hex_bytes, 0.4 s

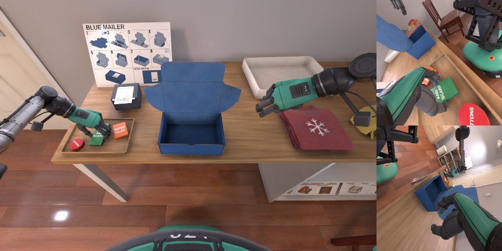R 259 381 354, -6 91 40, -99 0 -14, 36, tips 15 21 124, 24 72 125, 6 72 125, -10 40 66, -21 39 60. L -374 565 387, -1 100 0, -100 -1 4, 47, tips 15 -15 124, 23 -77 125, 6 -77 125, -10 -40 61, -21 -40 54. Base. Head 0 49. Camera 585, 0 79 61, 100 0 0

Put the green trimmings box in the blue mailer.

8008008008008008009F48008008008008008008008008008008008008008008007F77C459C800800800A9D8008008008008008008008008008018037EC8007FA7F1800800800800800
